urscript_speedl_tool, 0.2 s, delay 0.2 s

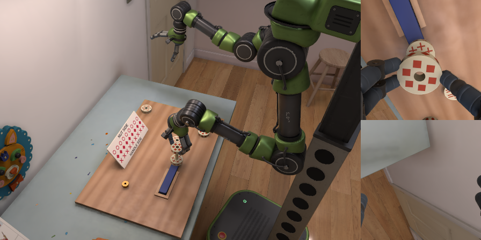R -58 837 1439, -57 76 32, -66 -65 37, 126, tips 0 -75 146, 12 74 147, -12 74 147. L 18 955 877, 0 100 0, -69 0 72, 44, tips 0 30 145, 12 -31 147, -12 -31 147. Base. Camera 1083, 2 68 73, 100 -3 0

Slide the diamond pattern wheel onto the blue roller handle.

speedl(in_tool([0.000, 0.000, 0.000, 0.00, 0.00, 0.00]), a=5) # right
rq_move(0) # right
set_thumb([0.000, 0.000, 0.000]) # right
set_index([0.000, 0.000, 0.000]) # right
set_middle([0.000, 0.000, 0.000]) # right
speedl(in_tool([0.002, 0.005, 0.033, 0.00, 0.00, 0.00]), a=5) # left
rq_move(196) # left
set_thumb([0.000, 0.000, 0.000]) # left
set_index([0.000, 0.000, 0.000]) # left
set_middle([0.000, 0.000, 0.000]) # left
set_base([0.000, 0.000, 0.00])
